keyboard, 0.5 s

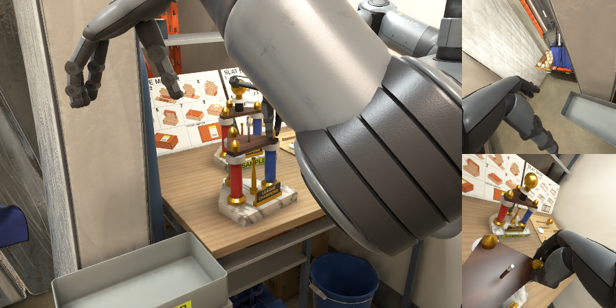R 100 312 916, -1 100 4, 32 -3 95, 16, tips 17 30 124, 25 64 125, 6 60 125, -14 43 56. L -138 101 477, 1 100 1, 100 -1 1, 96, tips 17 13 122, 29 -106 123, 6 -107 125, -18 -107 121. Base. Camera 509, -1 38 93, 100 3 0

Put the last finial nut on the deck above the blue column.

R> a2 r2 w1 k2 q3 l1 x1 thumb -2 -14 3 index 1 10 3 middle 0 7 2
